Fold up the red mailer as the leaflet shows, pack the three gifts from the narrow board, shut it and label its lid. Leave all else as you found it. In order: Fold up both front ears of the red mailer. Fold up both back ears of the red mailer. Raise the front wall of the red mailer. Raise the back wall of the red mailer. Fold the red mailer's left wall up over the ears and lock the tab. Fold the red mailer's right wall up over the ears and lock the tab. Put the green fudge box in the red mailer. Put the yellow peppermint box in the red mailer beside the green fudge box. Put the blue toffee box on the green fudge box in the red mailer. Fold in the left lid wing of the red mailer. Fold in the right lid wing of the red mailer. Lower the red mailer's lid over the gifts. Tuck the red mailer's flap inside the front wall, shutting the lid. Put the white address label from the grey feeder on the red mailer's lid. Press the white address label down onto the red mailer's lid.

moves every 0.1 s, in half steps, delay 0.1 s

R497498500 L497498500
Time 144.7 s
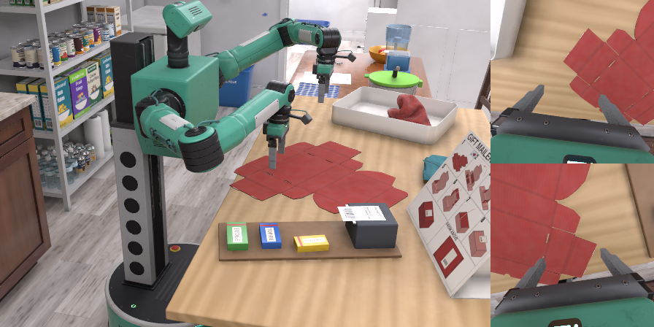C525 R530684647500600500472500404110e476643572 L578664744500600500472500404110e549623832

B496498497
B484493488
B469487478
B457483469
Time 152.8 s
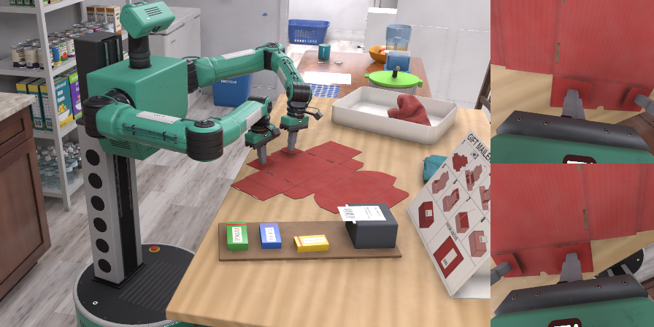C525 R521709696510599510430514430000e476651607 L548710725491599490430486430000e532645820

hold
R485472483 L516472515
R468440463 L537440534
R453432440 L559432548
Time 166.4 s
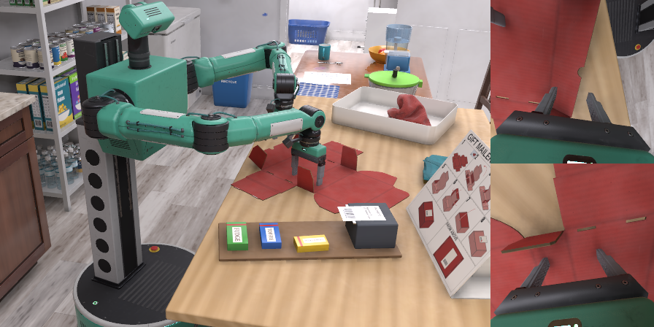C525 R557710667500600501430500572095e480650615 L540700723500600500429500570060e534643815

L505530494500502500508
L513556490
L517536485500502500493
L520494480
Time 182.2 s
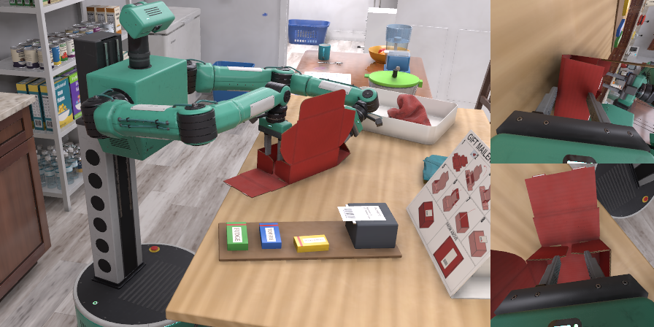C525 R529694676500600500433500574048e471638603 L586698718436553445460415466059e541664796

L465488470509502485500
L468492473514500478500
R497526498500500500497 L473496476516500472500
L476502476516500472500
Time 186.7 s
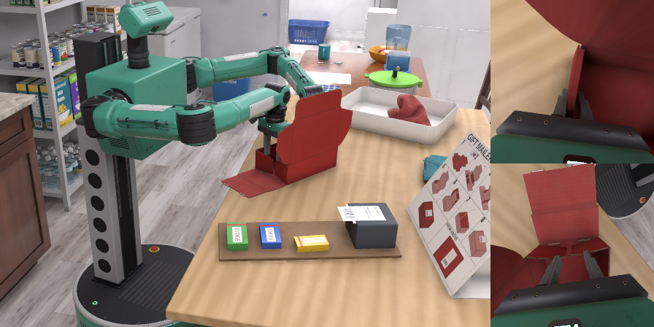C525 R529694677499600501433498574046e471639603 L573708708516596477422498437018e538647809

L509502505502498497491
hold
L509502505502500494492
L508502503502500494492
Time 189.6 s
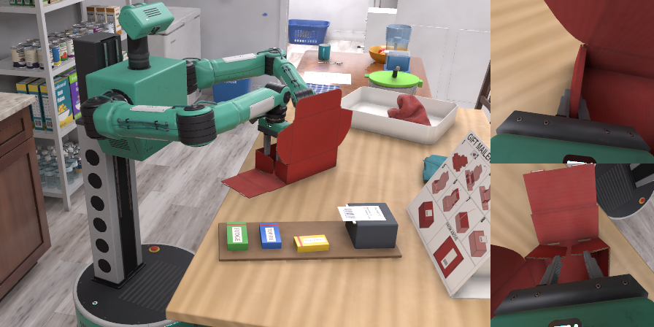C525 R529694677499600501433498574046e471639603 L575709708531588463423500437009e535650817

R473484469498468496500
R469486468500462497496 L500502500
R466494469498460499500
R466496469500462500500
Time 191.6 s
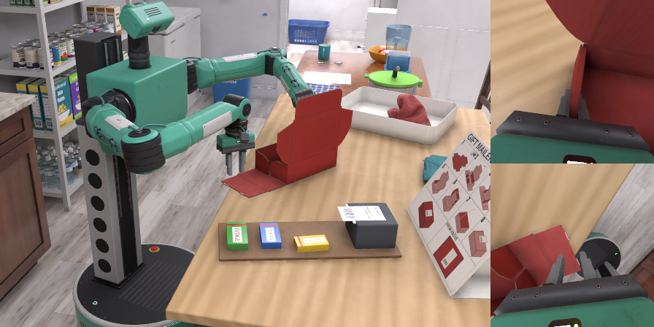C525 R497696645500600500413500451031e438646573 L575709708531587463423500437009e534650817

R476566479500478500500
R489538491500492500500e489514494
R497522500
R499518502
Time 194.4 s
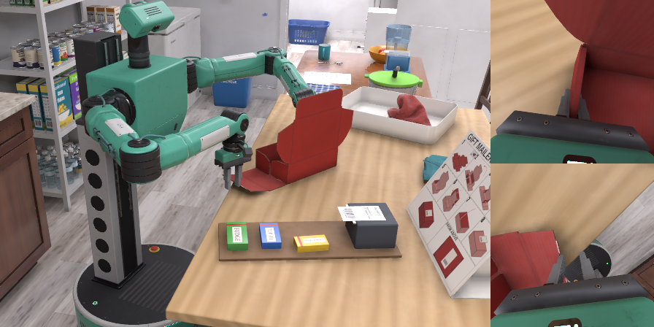C525 R496705644499600499422499437029e437651572 L576709708531588463422501437009e534650818

R526458522
R507472508e503484502
R481498488e475498486
R466542476e463520479
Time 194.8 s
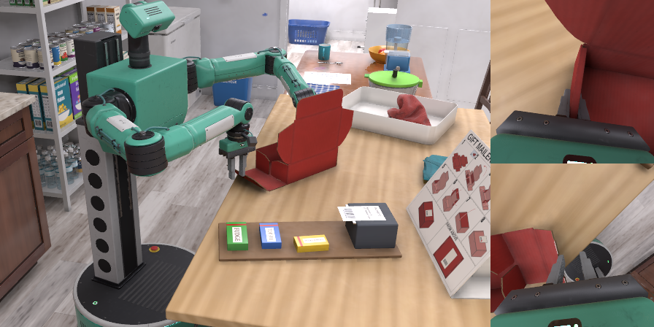C525 R498698646500600499422499437031e441647574 L576709708531588463423501437009e534649817

R467574474
R479558484
R491522495
hold
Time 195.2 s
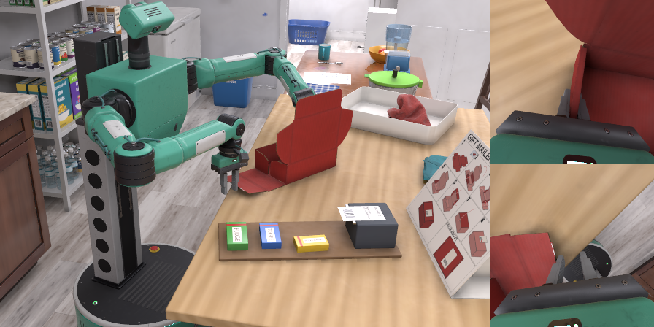C525 R493709642500600500422500437031e434653571 L575709708531588463422500437009e534650818

hold
hold
hold
R498498499
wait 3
R504500508500502500500
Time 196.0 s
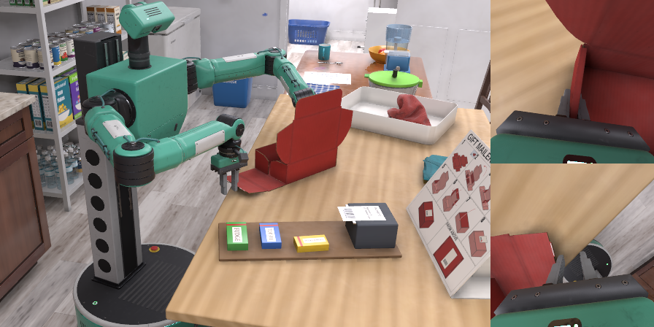C525 R493709642500600500422500437031e434653570 L575709708531588463422500437009e534650817

R509496517501502498500
R519464525509502489500
R528430526516500479507
R532426530521500473500
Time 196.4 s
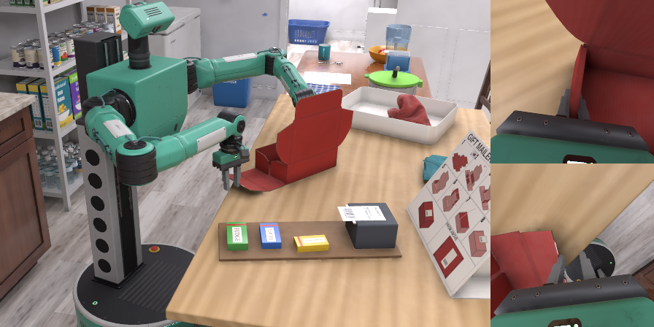C525 R496705645505600503422506438030e435652571 L575709708531588463422501437009e534650817

R533444529524500473508
R532462527524500473500
R530472526522500472508
R527482524522500472500
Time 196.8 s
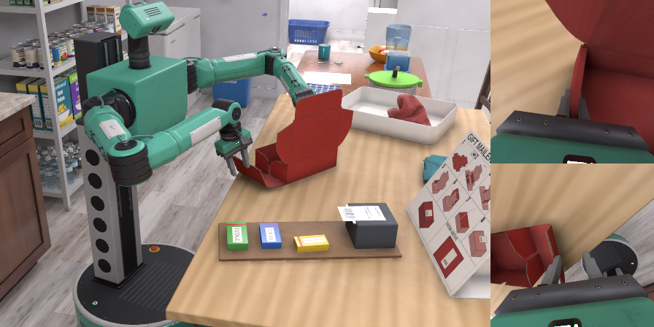C525 R503694650524595519425530441051e431651569 L575709708531588463422501437009e534650817

R524488521522500472509e471524485
R522494520522500472500e469526488
R522500520524500473508
R524508521524500473500
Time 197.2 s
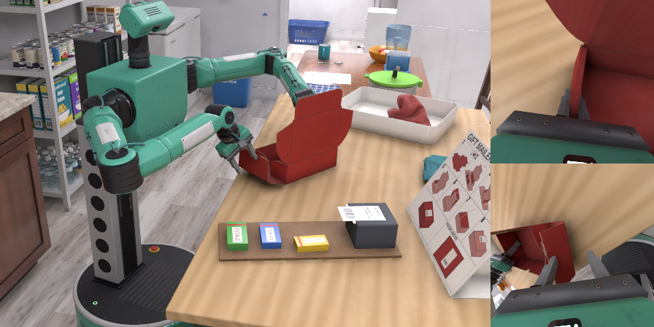C525 R508692655542584533434553447067e426656567 L575709708531587463422501437009e534650817

R526514522522500472505
R526516525522500472500
R529520525522500472500
R529522528522498472500
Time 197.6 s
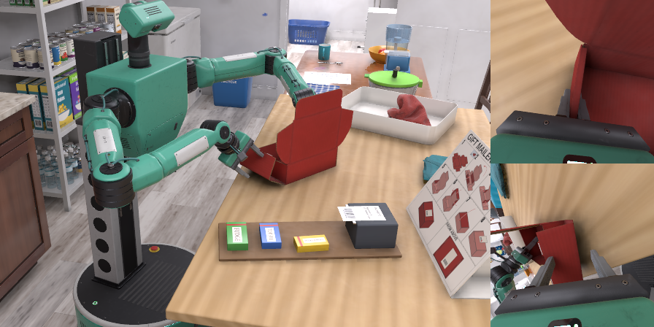C525 R514694659558568545447574458072e420665566 L575709708531588463422501437009e534649817

R528520526520498475486
R524504524514500483500
R522488520505500494485
R522480520494500505500
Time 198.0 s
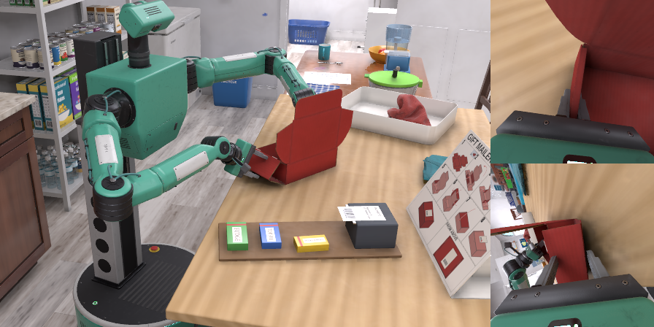C525 R520697664567552553459585467053e419675567 L575709708531588463422501437009e534649817

R522482520486500512500e563466516
R522486520481500518500
R521490516476500522500
R519494515474502523500
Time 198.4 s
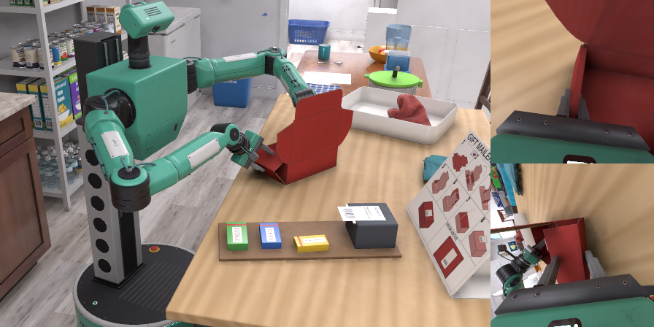C525 R524694668561564547451577459052e430670570 L575709708531588463422501437009e534650817

R517496514473502522500
R517500511473502522500
R517500511473502522500
R514502511473502522500
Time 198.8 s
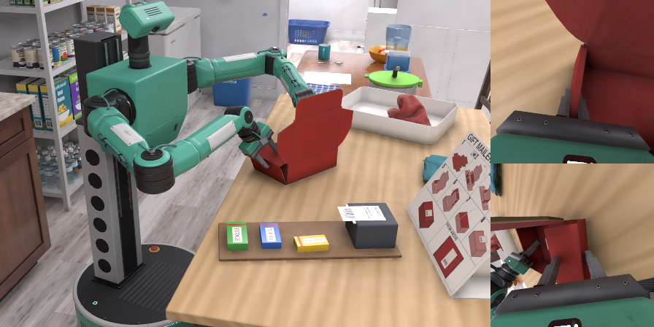C525 R528693671550580533440559447052e445661577 L575709708531588463423501436009e534650817

R514502511472502519500
R513504510472504519500
R511506509475504519500
R505504506483502512500
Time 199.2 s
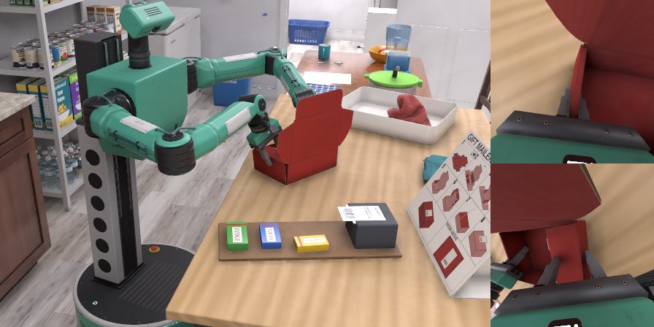C525 R531694673538591515431539439052e458652586 L575709708531588463423500436009e534650817

hold
R498500499
hold
R498502499499500502497
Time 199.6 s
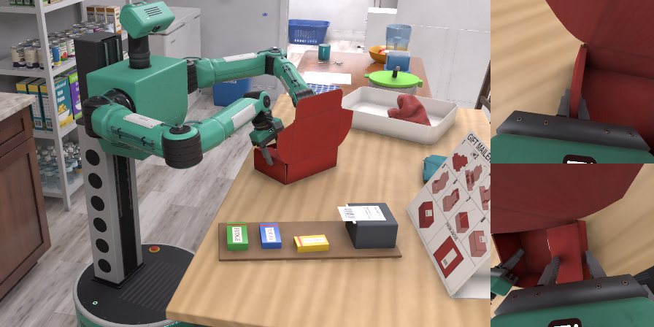C525 R532695674535593510429533437052e462649590 L575709708531588463423500437009e534650817

R500508500491502508500
R500514500482504514494
R498518499478504516500
R495522496475506516492
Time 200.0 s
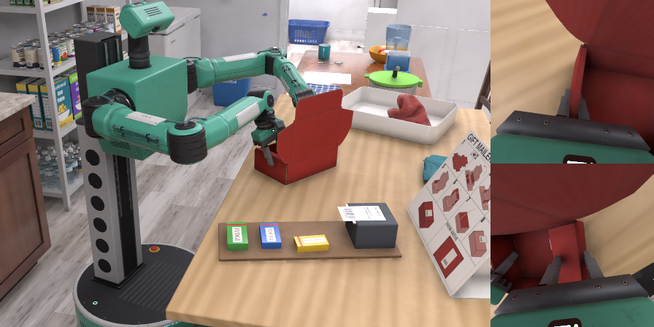C525 R532697674528596502426523436046e465648594 L575709708531588463423500437009e534650817

R492526494473506515500
R492534497476506512492
R491540495483504509494
R491546498489502507487
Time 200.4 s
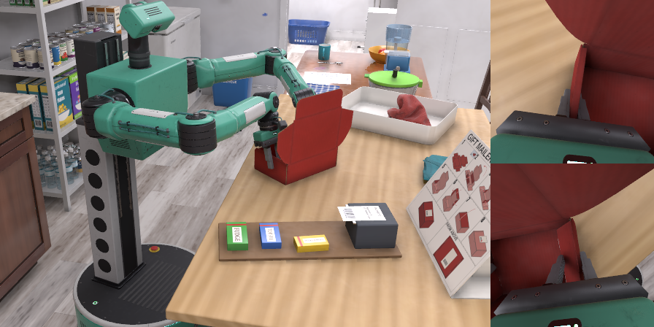C525 R531702673518597484422504437031e471645602 L575709708531588463423500437009e534650817

R488530493e505508506
R485514491496500499479
R489508491
R492504494497500498493
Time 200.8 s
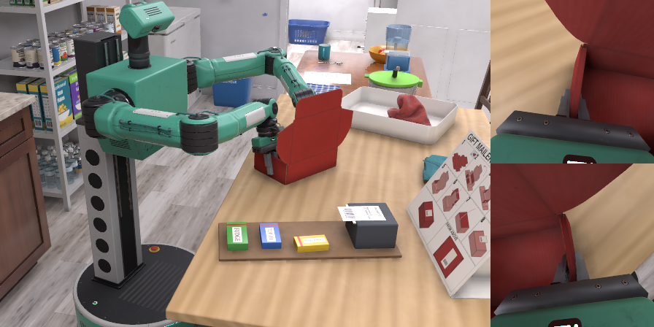C525 R529707672517596480422500438012e473646604 L575709708531588463422501437009e534650817

R494504495498500499494
R495502496498500499495
hold
hold
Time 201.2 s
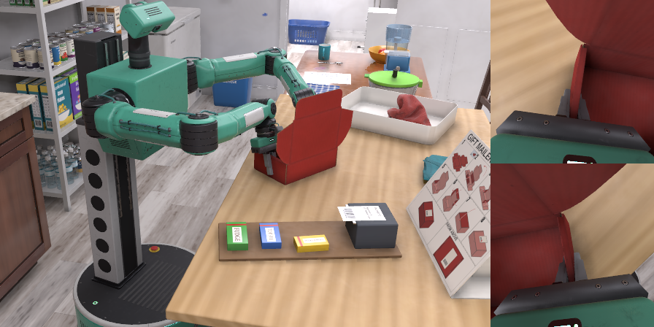C525 R529707671517596479422500437009e472645603 L575709708530588463422500437009e534650817

hold
hold
hold
R495502496497500498508
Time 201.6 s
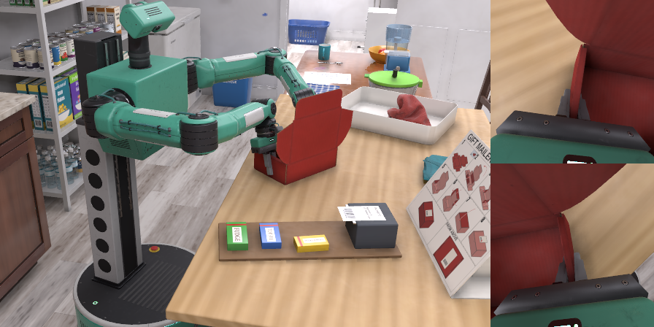C525 R529707671517596479422500438009e472645603 L575709708530588463422500437009e534650817

R498506493489500491500
R499508492479500484500
R499510492473500479500
R500514490475500480500
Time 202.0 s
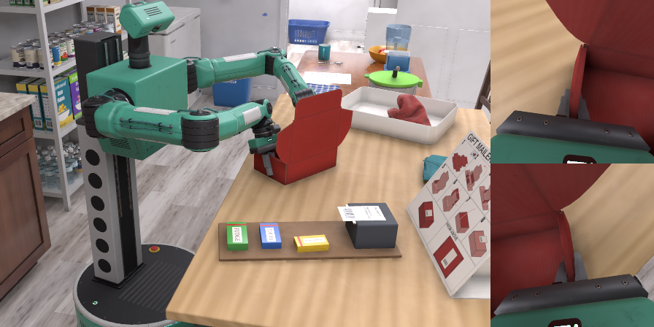C525 R529708671525592470422500438009e473644605 L575709708530588463422500437009e534650817

R499520492484500488500
R498530493
R498538493
R498542493491500495508
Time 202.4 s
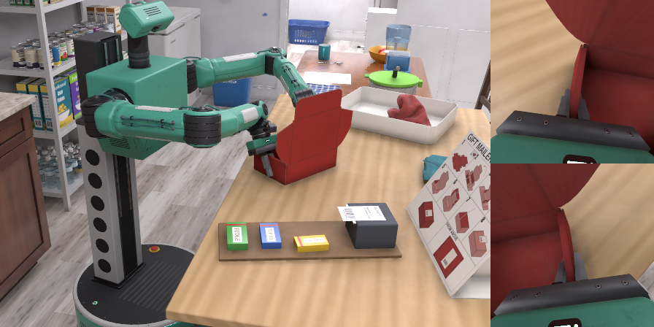C525 R529709671529589464422501438010e475642607 L575709708530588463422500437009e534650817

R498542493
R498544493
R499544492
R499540492488500493500
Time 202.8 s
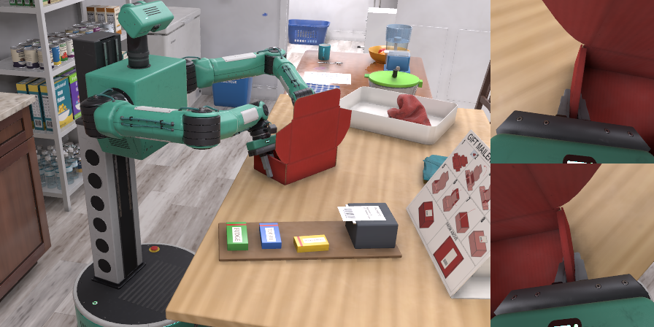C525 R529709671528589466422501438010e475643607 L575709708531588463422500437009e534650817

R499520492
R499502492
R499498492
hold
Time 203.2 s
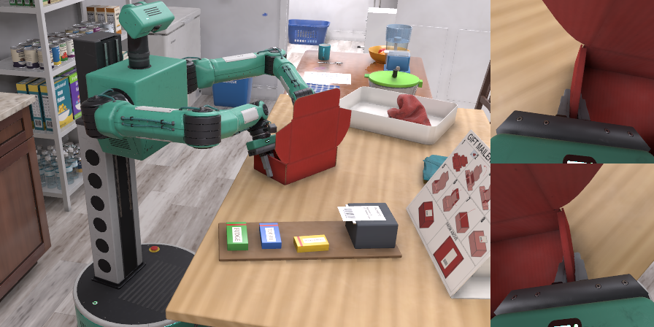C525 R529709671529589464422501438010e475643607 L575709708530588463422500437009e534650817

hold
hold
R492484504494500498515 L500496503497500498510
R485460509494500498518 L498486506497500498518
R481426518495500496500 L493464512
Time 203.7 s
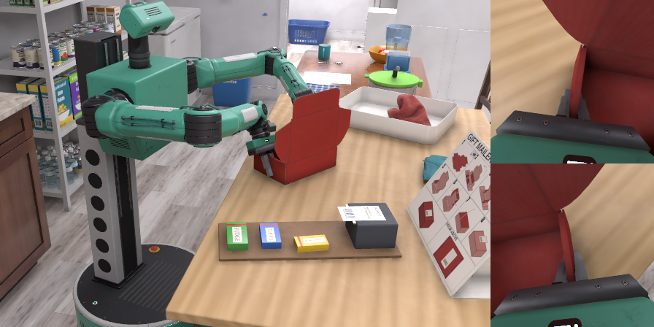C525 R529708671530588463422500438011e475641608 L575709708531587462422500437017e534650818

R471408521 L485442516
R456408504502500501500 L482432516
R440424479505500504500e460442466 L481434515
R430448453508502506500e440442443 L475438513502500501500
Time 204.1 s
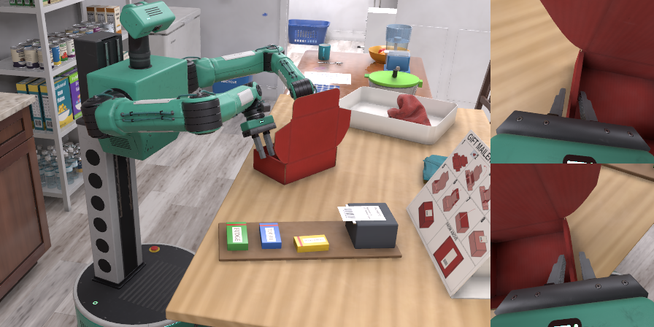C525 R523691674531587462422500438028e473632608 L573699711531587461422500437027e532647822

R420468440511502509500e431464429 L466442514505498504500
R418482433511500509500 L456448514506500505500
R417488431511500509500 L449454513508500506500
R418492429510500510500 L441464515511500509500
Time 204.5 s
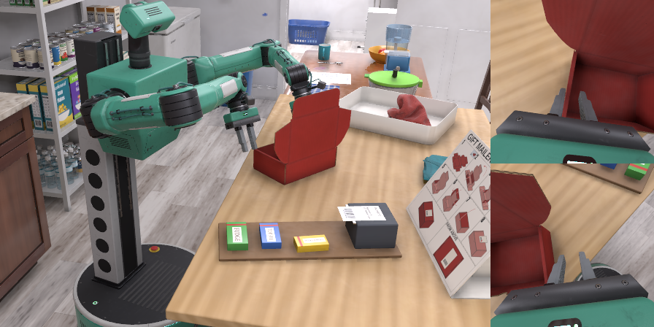C525 R507683663527591467422500438028e459623595 L566687714530588463423500437027e529642825

R418490429511500511500 L439468513513500510500e498474496
R418490429513502510500 L436472511513500510500e499476494
R416490429511502509500 L431474510513500510500e500476490
R416490429510500510500 L431476510513500510500e501476488
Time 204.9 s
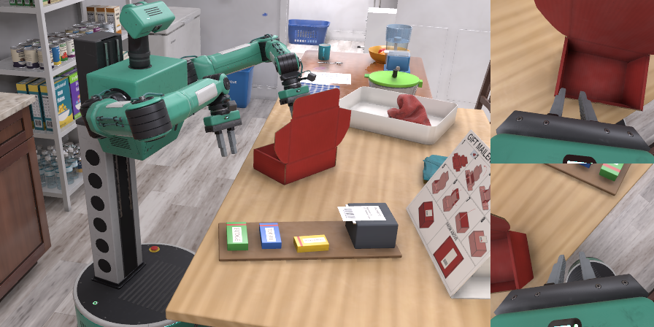C525 R491681648521595475422501438028e440626578 L554680717524592470423500436027e528638825

R417490431510500510500 L431478510513500510500
R420490430511500509500 L433478511511500511500
R420490430511500509500 L432476513513500513500
R419488432510500510500e368530471 L432476513514500511500
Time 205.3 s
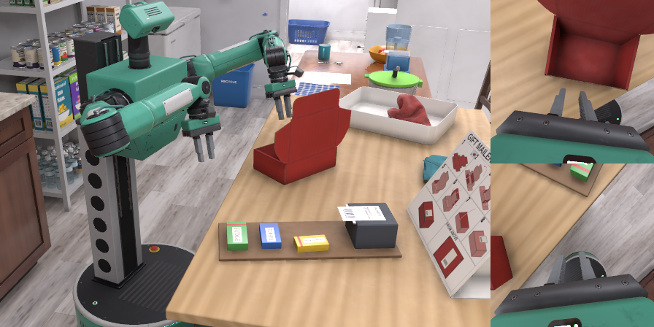C525 R474679634515597482422501438028e415632566 L540675720518596478423500436027e528633824

R419490432510502510500 L433476511513500510500
R419488432510502510500 L433478511513500510500
R419488432510500510500 L433478511511500511500e500472480
R420488430511500509500 L432476513513500513500
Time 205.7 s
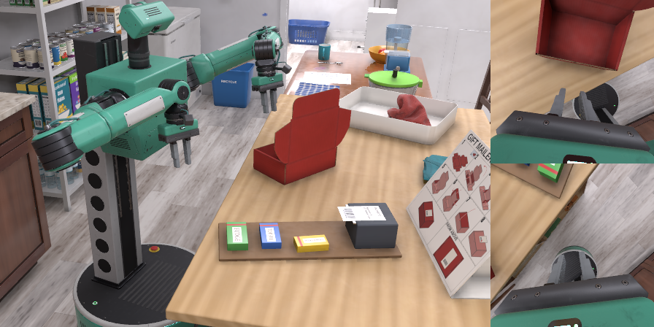C525 R457677619509599489422500438028e386640562 L526671722511599487423500436027e529628821

R419488432511500509500 L433476514514500511500
R420488433510500510500 L433476514513500510500
R427490438510500510500 L437478512511500509500
R452492460 L460486509507500508500
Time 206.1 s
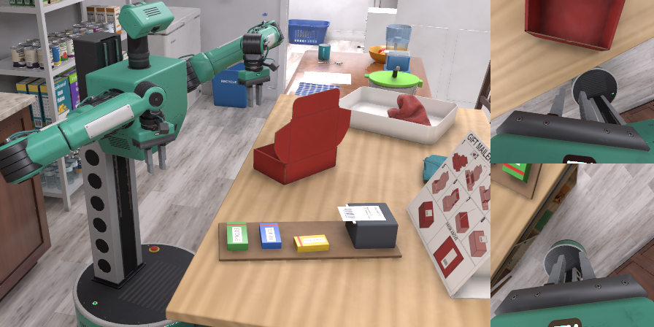C525 R440674605503600498422501438028e361649566 L512666724503600497423500436027e529622817

R481496485
hold
hold
hold
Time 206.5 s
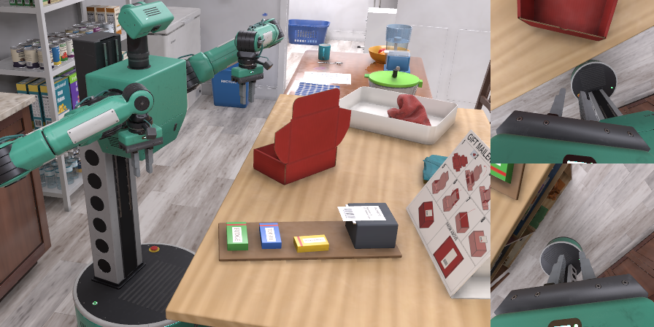C525 R434674600500600500422500438028e353653568 L507664725500600500423500436027e529621815

hold
R498498503
L498500503
hold
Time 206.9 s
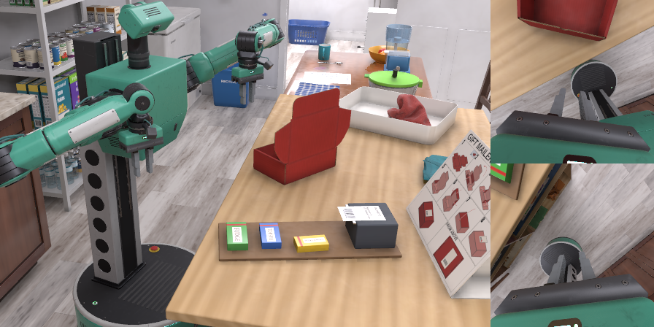C525 R434674600500600500422500438028e353653568 L507664725500600500423500436027e529621815

hold
L498498503
hold
B500498501
B501492503
B502484506
B504475510
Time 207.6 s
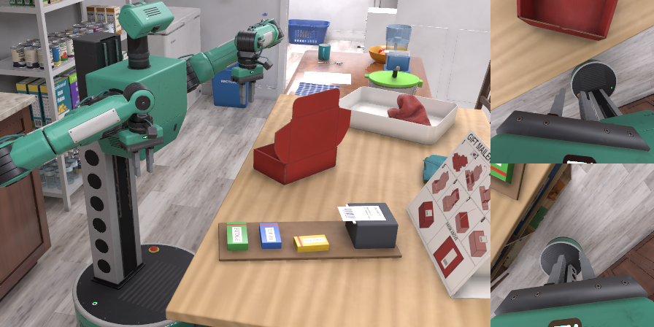C525 R434673599500600500422500437028e354653567 L507664725500600499423500436027e528621815

B505467514
B506459517
B507452519
B509446522
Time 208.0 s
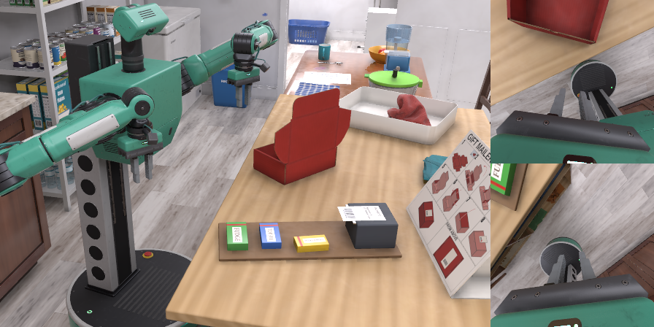C525 R435673588500600500424500434028e356652552 L503664716500600499426500433027e521621807

B510441524
B510436526
B510432527
B511430529
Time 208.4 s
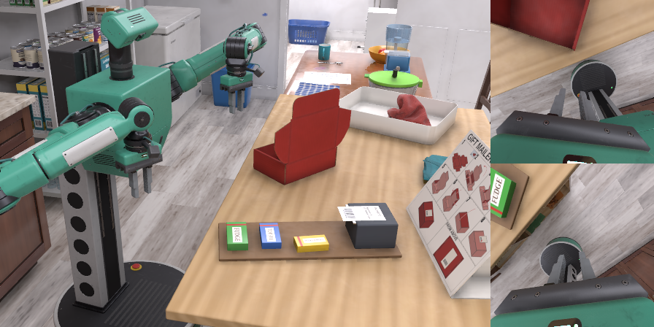C525 R438673566500600500429500429028e362652526 L497664699500600499430500428027e508621791

B512428529
B512428529
B512428529
B512430529
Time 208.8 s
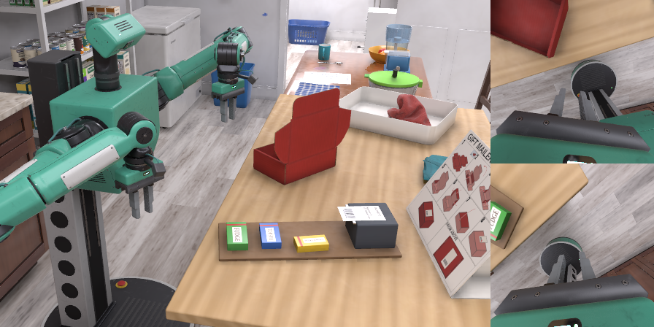C525 R444674540500600500435500424028e371652494 L491664678500600500437500423027e495621770

B511433528
B510438525
B509442523
B508448521
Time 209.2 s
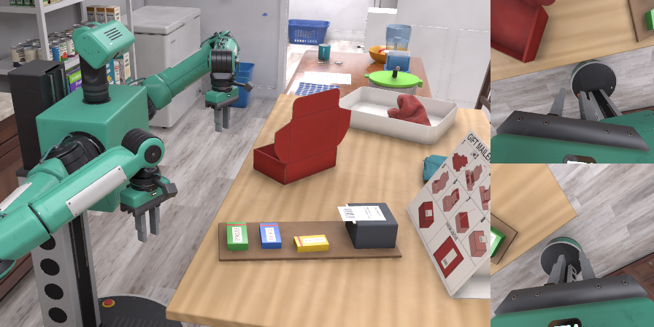C525 R451674516500600500442500419028e382652464 L487664657500600500443500418027e483621750

B507454519
B506461516
B505469513
B503478509
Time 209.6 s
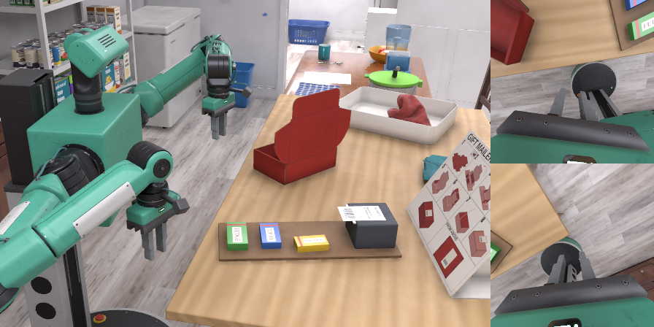C525 R457674500500600500446500416028e392652444 L485664643500600500448500415027e476621735

B502486506
hold
hold
hold
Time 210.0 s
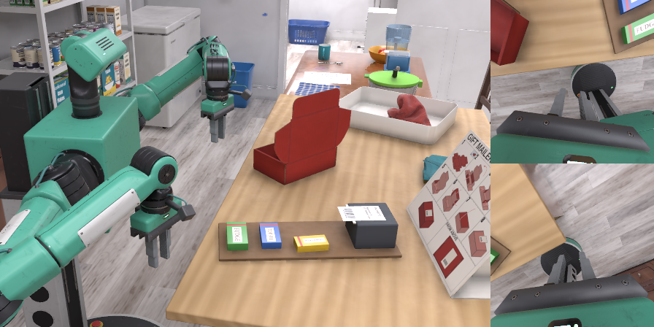C525 R460674495500600500448500415028e395652438 L485664638500600500449500414027e474621730

hold
hold
L504508462500516500507
L509520426500530500514
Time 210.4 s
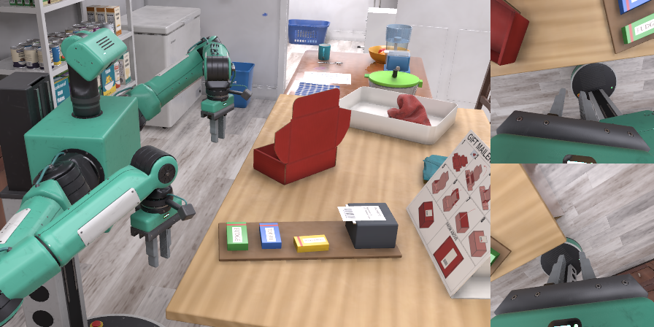C525 R460674495500600500448500415028e395653438 L485664639500600500449500414027e474621730

L512526406500538500500
L512524406500538500506e564494411
L511524407498538499500e557496410
L510524409498538499507
